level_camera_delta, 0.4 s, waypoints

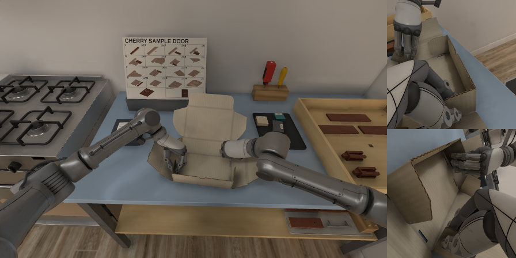R 152 620 474, 6 84 53, -99 0 12, 0, tips 17 43 134, 22 56 135, 8 56 135, -11 56 131. L -72 638 417, -3 94 -33, -100 -1 8, 0, tips 17 -41 134, 25 -54 135, 8 -55 135, -11 -56 132. Base. Camera 670, 0 70 71, 100 0 0

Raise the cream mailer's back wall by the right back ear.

R498520483534499496500t505536481i499481491m498490494r500495497 L500504500500500500500t507471487i497513494m498510495r500505498 B500500500
